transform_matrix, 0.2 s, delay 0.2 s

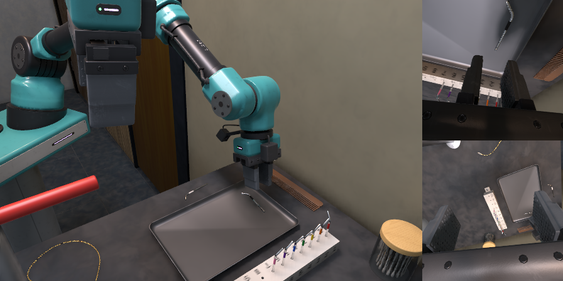R 753 -216 400, -9 -10 -99, -79 62 1, 94. L 825 109 76, 20 -24 -95, 47 87 -12, 26. Camera 992 -433 530, -40 75 -53, 88 47 0
right matrix: -0.610 -0.787 -0.088 0.753 -0.780 0.617 -0.104 -0.216 0.136 0.005 -0.991 0.400; gripper: 0.094
left matrix: -0.859 0.472 0.199 0.825 0.424 0.873 -0.240 0.109 -0.286 -0.122 -0.950 0.076; gripper: 0.026

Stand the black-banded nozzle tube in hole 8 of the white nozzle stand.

right matrix: -0.610 -0.788 -0.088 0.753 -0.781 0.616 -0.104 -0.216 0.136 0.005 -0.991 0.400
left matrix: -0.775 0.598 0.203 0.815 0.578 0.801 -0.154 0.122 -0.255 -0.003 -0.967 0.061
